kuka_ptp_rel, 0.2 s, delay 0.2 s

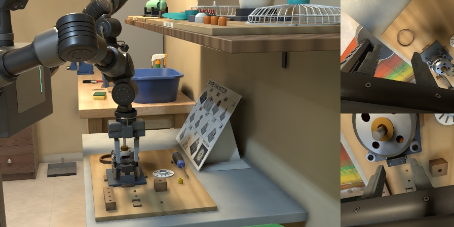R joints 113 14 -119 108 -61 15 -107, 488 -117 103, 0 0 -100, 94 33 0, 45. L joints 136 30 -100 135 -70 37 67, 362 182 282, 1 0 -100, 76 -65 0, 55. Torso joints 683. Base. Camera 822 -1457 558, -14 96 -22, 99 14 -1

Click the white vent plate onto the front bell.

R: PTP_REL {A1 -1.42, A2 -4.16, A3 -1.48, A4 -10.24, A5 -0.24, A6 3.29, A7 -5.39}
R: GRIP(54.8)
